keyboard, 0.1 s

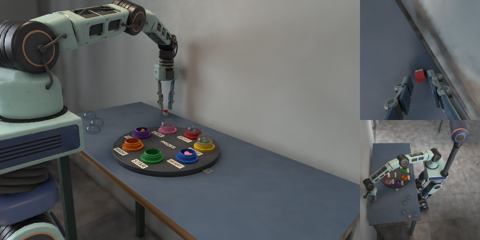R -53 365 1249, 0 100 0, 91 0 42, 31. Base. Camera 412, 1 33 94, 100 -4 0

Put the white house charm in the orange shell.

> a1 f1
